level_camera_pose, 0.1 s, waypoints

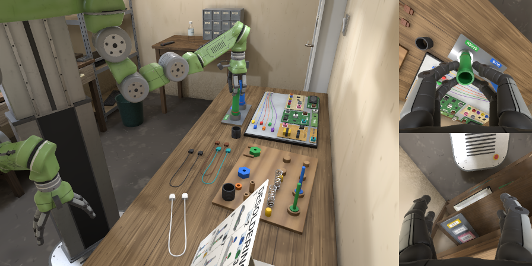R -414 633 555, 0 100 0, 78 0 63, 126, tips 18 -74 147, 18 74 147, -18 74 147, -18 -74 147. L 154 477 1158, 0 100 0, -21 0 98, 23, tips 18 20 147, 18 -19 146, -18 -20 146, -18 19 146. Base. Camera 1427, -1 51 86, 100 3 0
R396658389500600500578500563126t500500500i500500500m500500500r500500500 L538619539500600500479500598023t500500500i500500500m500500500r500500500 B500500500

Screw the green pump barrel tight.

L538619539500600500438500578023
